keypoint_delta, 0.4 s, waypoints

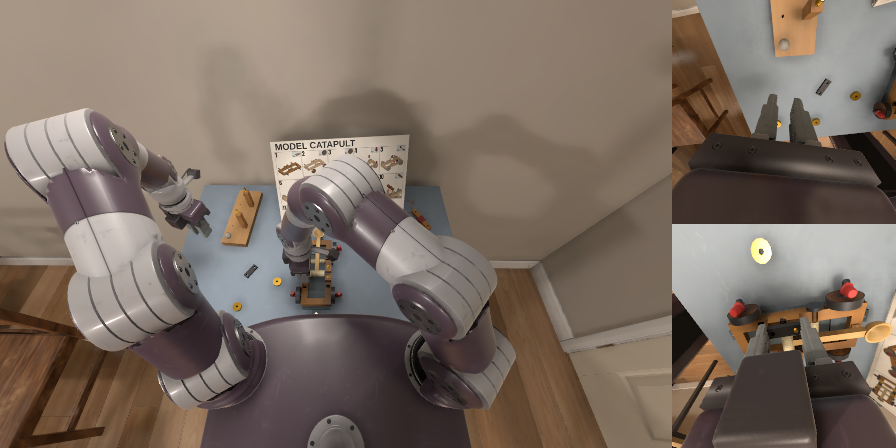R -90 739 311, 1 100 -1, 0 1 100, 45. L -369 637 387, 1 100 0, 94 -1 -33, 21. Base. Head 0 57. Camera 808, 0 84 54, 100 0 0

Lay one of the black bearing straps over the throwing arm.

R500507501500499510500499490 L500500500500500500500500500 B500500500
